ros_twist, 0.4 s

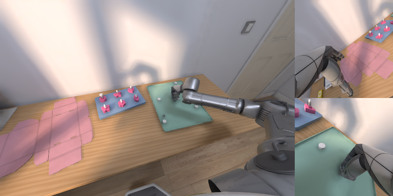R 641 -361 20, 0 0 -100, 100 1 0, 3, tips 16 36 134, 17 63 135, 7 47 78, -11 44 69. L 380 500 325, 0 0 -100, -100 0 0, 104, tips 9 10 133, 25 -112 135, 7 -113 135, -11 -113 131. Base. Head -15 44. Camera 132 -20 596, 69 -18 -70, -26 -97 0

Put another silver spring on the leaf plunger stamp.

right_twist: {linear: {x: 0.006, y: 0.018, z: 0.104}, angular: {x: 0.00, y: 0.00, z: 0.00}}
right_gripper: {position: 0.000}
right_thumb: {thumb_x: 0.003, thumb_y: 0.005, thumb_z: 0.001}
right_index: {index_x: 0.001, index_y: -0.002, index_z: 0.003}
right_middle: {middle_x: 0.000, middle_y: 0.001, middle_z: -0.011}
right_ring: {ring_x: 0.000, ring_y: 0.003, ring_z: -0.010}
left_twist: {linear: {x: 0.000, y: 0.000, z: 0.000}, angular: {x: 0.00, y: 0.00, z: 0.00}}
left_gripper: {position: 0.104}
left_thumb: {thumb_x: 0.000, thumb_y: 0.000, thumb_z: 0.000}
left_index: {index_x: 0.000, index_y: 0.000, index_z: 0.000}
left_middle: {middle_x: 0.000, middle_y: 0.000, middle_z: 0.000}
left_ring: {ring_x: 0.000, ring_y: 0.000, ring_z: 0.000}
cmd_vel: {linear: {x: 0.000, y: 0.000}, angular: {z: 0.000}}
head: {pan: 0.00, tilt: 0.00}
